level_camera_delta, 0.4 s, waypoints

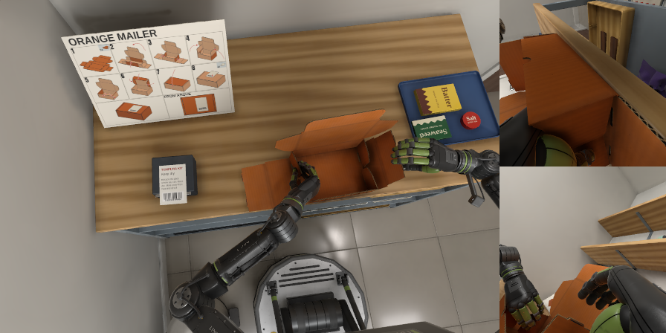R 408 873 228, -85 53 7, -52 -85 9, 52, tips 15 14 124, 21 81 125, 4 81 125, -12 82 122, -27 84 109. L 154 989 235, -20 49 85, -98 -10 -17, 0, tips 16 -41 123, 21 -53 126, 6 -51 125, -12 -49 120, -27 -48 109. Base. Camera 1026, 1 97 24, 100 -1 0

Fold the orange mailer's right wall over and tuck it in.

R586522538503507491484t501512499i500493499m500496499r500496500l500496500 L499504501502500501500t503462477i498530483m500508495r500502499 B500500500
